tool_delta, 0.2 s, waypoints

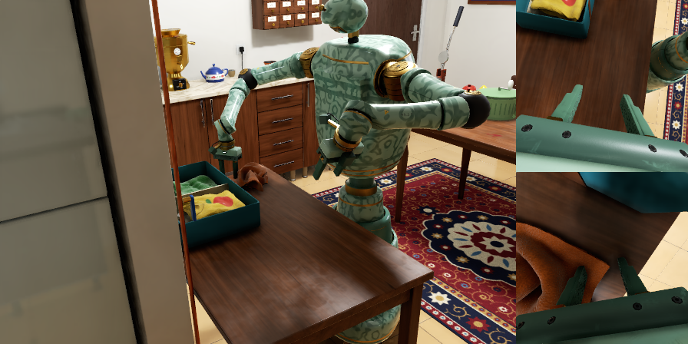R -155 726 1730, 1 100 -1, -91 1 42, 50. L 169 492 1154, -29 86 41, 88 8 46, 60. Base. Camera 1520, -2 38 92, 100 5 0

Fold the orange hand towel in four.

R500500503500500500500 L501499501500500500500 B500499500
